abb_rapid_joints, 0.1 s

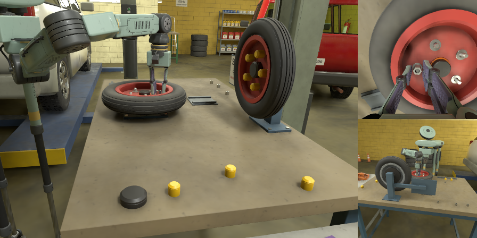R joints 41 112 -82 104 -66 92 154, 677 118 96, -1 0 -100, -100 -2 1, 25. Torso joints 618. Base. Camera 885 -872 357, -12 93 -35, 99 14 3
MoveAbsJ [41.4,111.9,-81.8,104.5,-66.5,92.3,153.7], vmax, fine, tool0;
g_MoveTo 25.1;
Set_torso [618.2];
Set_base [0.0,0.0,0.0];

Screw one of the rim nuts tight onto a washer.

MoveAbsJ [41.3,111.2,-81.4,104.5,-67.0,92.8,148.7], vmax, fine, tool0;
Set_base [0.1,-0.2,0.0];
